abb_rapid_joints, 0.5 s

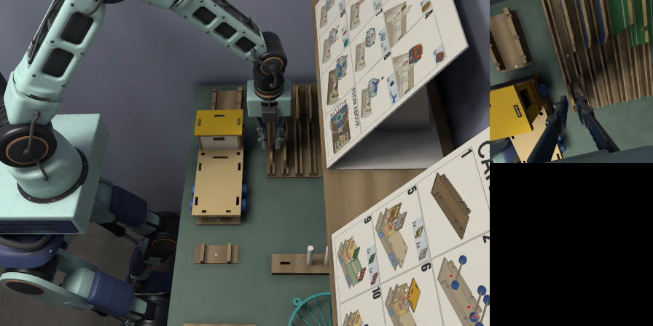R joints -26 37 -8 105 8 39 103, 487 168 67, -1 0 -100, 100 1 -1, 19. Torso joints 344. Base. Camera 515 -562 1024, -8 57 -82, 100 3 -7
MoveAbsJ [-26.5,37.1,-8.1,104.7,8.1,39.0,103.3], vmax, fine, tool0;
g_MoveTo 18.5;
Set_torso [344.0];
Set_base [0.0,0.0,0.0];

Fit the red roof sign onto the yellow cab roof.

MoveAbsJ [-26.6,37.1,-8.2,105.3,8.3,37.8,103.5], vmax, fine, tool0;
Set_base [-0.2,-0.2,0.0];
